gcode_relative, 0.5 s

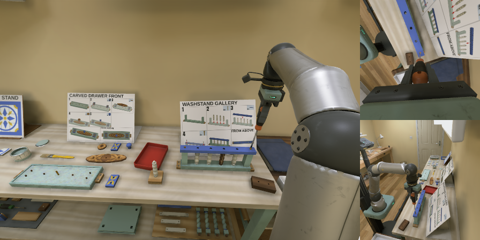R 533 -148 296, 0 0 -100, 96 -26 0, 31. Camera 22 153 584, 86 3 -52, 4 -100 0

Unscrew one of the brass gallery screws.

G91 G1 X1.0 Y0.5 Z-0.4 A0.0 B-0.1 C-64.1 S21.8
